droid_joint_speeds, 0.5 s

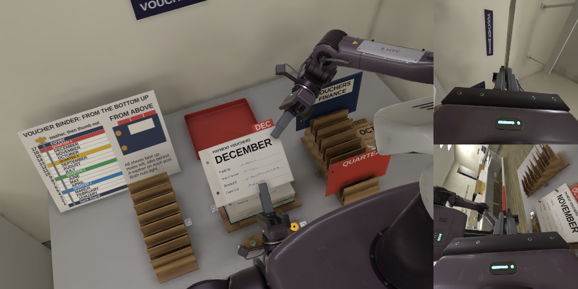R joints 83 35 -97 70 -65 69 -107, 482 -58 309, -47 82 -33, 58 0 -82, 4. L joints -14 8 -57 84 65 52 -75, 384 18 239, 82 -8 57, -57 0 82, 4. Torso joints 830. Base. Camera 6 198 1034, 56 -12 -82, -33 -94 -9

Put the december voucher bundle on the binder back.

[0.02, -0.01, -0.03, -0.02, 0.00, 0.03, -0.01, 0.85, 0.00, 0.00, 0.00, 0.00, 0.00, 0.00, 0.00, 1.00, 0.000, 0.000, 0.000, 0.000]
